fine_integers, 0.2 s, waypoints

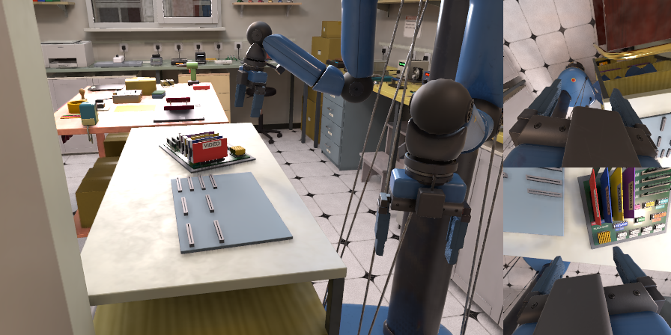R 317 -385 196, 14 -10 -99, 11 -99 12, 94. L 354 365 134, 1 1 -100, 81 -59 1, 94. Base. Camera 797 744 477, -37 -85 -37, -92 40 0
31674,-38506,19573,30193,1776,2028,9400,35356,36482,13418,-27990,-14242,-246,9400,0,0,0

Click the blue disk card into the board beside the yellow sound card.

31459,-38338,19648,30200,1768,2035,9400,35352,36488,13411,-27992,-14243,-246,9400,-1,-4,-2
